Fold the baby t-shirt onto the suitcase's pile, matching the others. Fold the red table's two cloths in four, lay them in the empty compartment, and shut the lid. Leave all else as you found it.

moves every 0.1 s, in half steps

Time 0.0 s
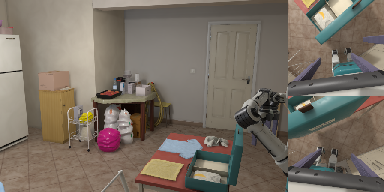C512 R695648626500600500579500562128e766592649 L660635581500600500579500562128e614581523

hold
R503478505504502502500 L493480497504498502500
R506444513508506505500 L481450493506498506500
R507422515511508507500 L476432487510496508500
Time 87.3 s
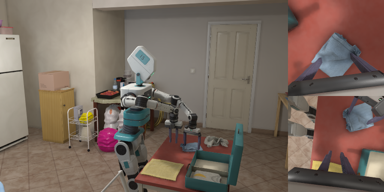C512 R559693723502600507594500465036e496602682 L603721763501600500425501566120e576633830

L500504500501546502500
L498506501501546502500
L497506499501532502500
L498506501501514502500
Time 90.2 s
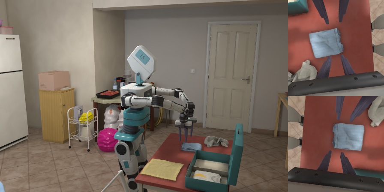C512 R582701749502600507593500464039e525606702 L599702782497600494407499536040e586621859

R512522512 L496520493
R522542521500502500500 L492538486
R527550526 L491548485499500498500
R526548527499500498500 L491548485
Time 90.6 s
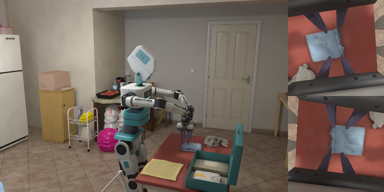C512 R587710753502600506593501464039e530611707 L597710780497600494407500536040e586625856

R515542517 L493542493
R505538504 L498536497
R502536499 L499534498
R500532500 L501532497
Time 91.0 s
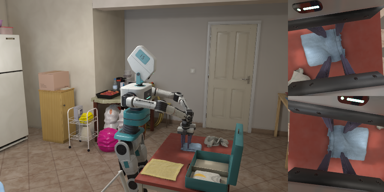C512 R588718755502600506593500464039e532618710 L596718779497600493407500536040e585630854

R500520500 L500520500
hold
hold
hold
hold
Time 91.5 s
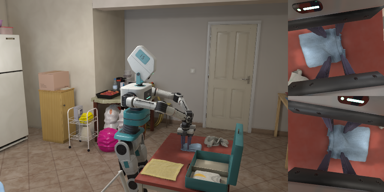C512 R588720755503600506593500464039e533619711 L596720779497600493407500536040e584631854

R500504500 L500504500
R500508500 L500506500
R500510500 L499508498
R500510500 L499508498
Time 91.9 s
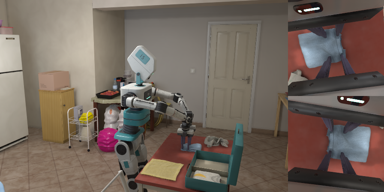C512 R589721755503600506593499464039e533620711 L596721779497600493407500536040e584632854

R498512501 L500510500
L500510500
R497510499
L500508500
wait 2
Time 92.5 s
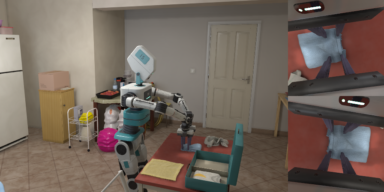C512 R589722755504600506593499464039e533620711 L596722778498600493407500536040e584633853

R497508499501500502497 L498508501501500502495
R500508500 L500508500
R502510499499500503492 L502508499500500500490
hold
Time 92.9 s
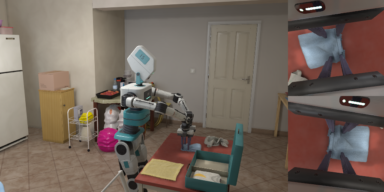C512 R589722755504600506593499464038e533620711 L597722778498600493407501536030e584633853

R501508497499500503490 L500508500501500502495
R499510498501500502494 L502508499
R499510498501500502492 L502508499501500502494
R499510498
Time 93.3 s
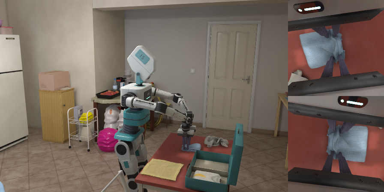C512 R590722755505600507593498463021e532621711 L597722778498600493407500536020e584633853

R499510498499498503494 L503508501500500500495
R499510498
R499512498499500503494 L503508501501500502494
R499510498 L504508500
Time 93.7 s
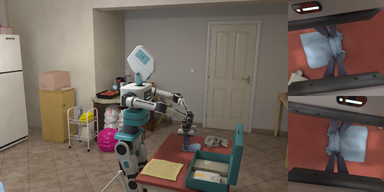C512 R590722754504600507593498464011e533621711 L597721778498600493407500535011e584633853

R499510498499500503497 L503508498500500500497
hold
R501510497 L504510500
hold
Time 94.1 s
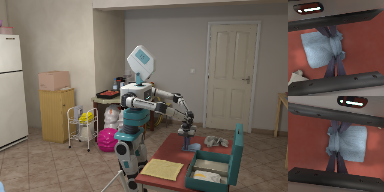C512 R591722754504600506593499464008e533621711 L598722778498600493407500535008e584633852

R501510497 L504508500
R501512497
hold
hold
R501510497
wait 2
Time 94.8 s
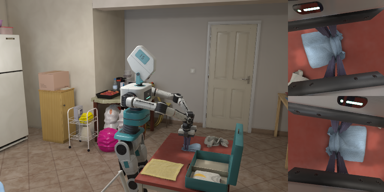C512 R591722754504600507593499464008e533621712 L598722777498600493407500536008e584633852

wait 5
L503506501
R501500497499500503500 L504498500
R502488496 L504488500
R503480498 L504478500
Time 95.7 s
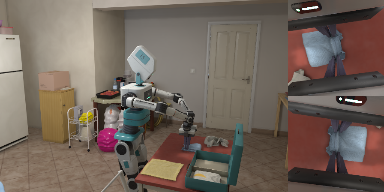C512 R591720754503600507593500464007e533621711 L599720777498600493407500536007e584632852

R504476500499498503500 L503474498
R503474498 L503474498503502501500
R503476498 L503476498503502501495
R502486499 L502486499500500500500
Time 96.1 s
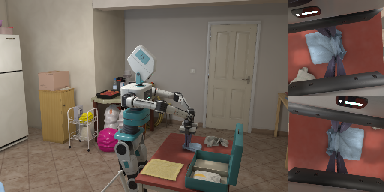C512 R592715753501600506594501465007e533618711 L600715777497600494407500536007e584629852

R501494502 L500496500
hold
hold
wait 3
R507476496 L510476497
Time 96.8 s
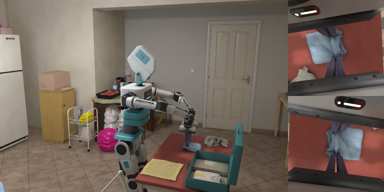C512 R592714753501600506593501465007e533618711 L600714777497600494407500536005e584629852

R516450492 L519450493
R520440490501500497500 L522438494
R518442491e500468500 L520442495
R516440492 L519440493
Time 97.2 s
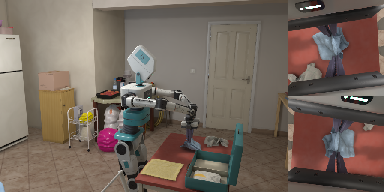C512 R596702752503600507593500465007e532612711 L604702776497600494407500536005e585624851

R516438495 L517440494500500500500
R514438496 L517438494e501464490
R511440498 L511440495
R498442504 L498442504
